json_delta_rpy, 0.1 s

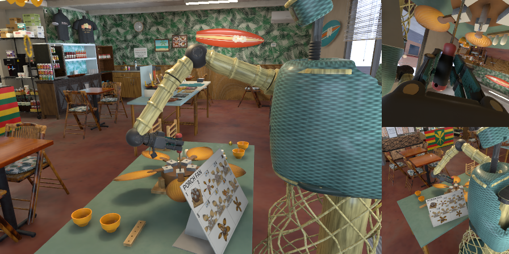R 639 -67 1026, -68 -65 -34, 70 -72 0, 32. Base. Camera 266 1191 1491, 22 -94 -27, -97 -23 -2

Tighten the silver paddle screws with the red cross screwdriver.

{"arm": {"rotation": {"roll": -0.1, "pitch": -0.2, "yaw": -0.8}, "grip": 0.20}}
